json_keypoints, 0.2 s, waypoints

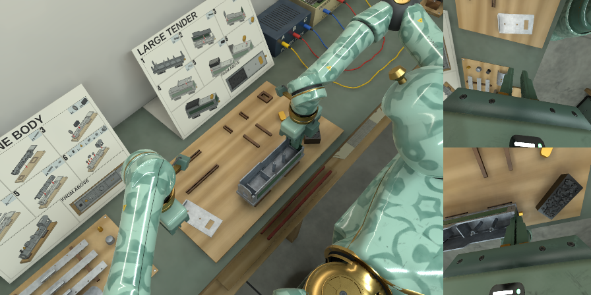R 392 -97 73, 0 0 -100, 2 -100 0, 1. L 420 316 179, 0 0 -100, -100 -1 0, 16. Base. Camera 88 438 948, 42 -36 -83, -71 -71 -4
{"right": {"points": [392.6, -96.3, 193.0, 391.9, -85.8, 73.0, 392.2, -107.2, 73.1]}, "left": {"points": [419.5, 316.2, 298.9, 401.5, 315.5, 178.9, 437.7, 316.0, 178.9]}, "base": [0.0, 0.0, 0.000]}

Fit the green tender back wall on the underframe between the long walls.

{"right": {"points": [392.3, -96.8, 191.6, 391.4, -78.9, 71.6, 392.0, -115.2, 71.6]}, "left": {"points": [419.6, 316.2, 298.9, 401.6, 315.6, 178.8, 437.8, 316.1, 178.9]}, "base": [0.0, -0.1, 0.000]}
